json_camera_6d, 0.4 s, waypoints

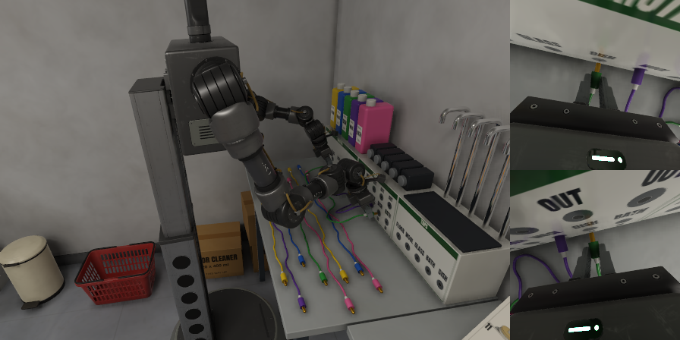R 420 158 1140, 46 76 46, 13 45 -88, 16. L 366 -26 1496, 47 76 46, 13 45 -88, 16. Base. Camera 745, -6 -88 -46
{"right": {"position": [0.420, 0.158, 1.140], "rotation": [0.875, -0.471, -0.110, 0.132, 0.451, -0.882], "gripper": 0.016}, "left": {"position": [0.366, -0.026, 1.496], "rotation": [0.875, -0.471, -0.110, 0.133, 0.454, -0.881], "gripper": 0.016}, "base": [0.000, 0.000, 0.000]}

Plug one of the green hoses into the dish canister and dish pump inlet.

{"right": {"position": [0.434, 0.157, 1.141], "rotation": [0.872, -0.476, -0.114, 0.132, 0.453, -0.882], "gripper": 0.000}, "left": {"position": [0.380, -0.027, 1.497], "rotation": [0.875, -0.472, -0.110, 0.134, 0.454, -0.881], "gripper": 0.000}, "base": [0.000, 0.000, 0.000]}
